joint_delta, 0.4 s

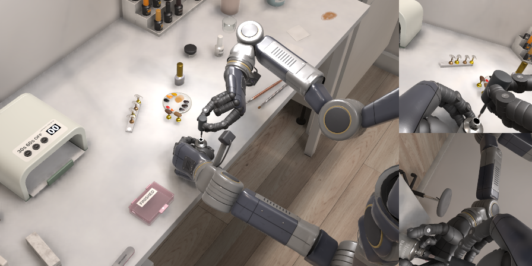R joints -22 54 45 49 37 -115 -168, 558 42 105, 37 83 -41, -90 42 4, 13, tips 15 32 124, 24 59 125, 7 61 125, -10 43 56, -22 42 51. L joints -47 16 55 91 32 -55 14, 563 54 22, 21 -78 -59, -97 -26 0, 25, tips 16 -26 124, 24 -65 125, 7 -66 125, -10 -43 56, -22 -42 51. Torso joints 482. Camera 95 770 1052, 36 -55 -75, -81 -59 4

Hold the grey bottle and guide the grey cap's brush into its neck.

R517484462486537517497487t502518494i498491496m499492497r500500500l501499501 L500500500499499500500485t500482495i498508498m499509497r500500499l500500500
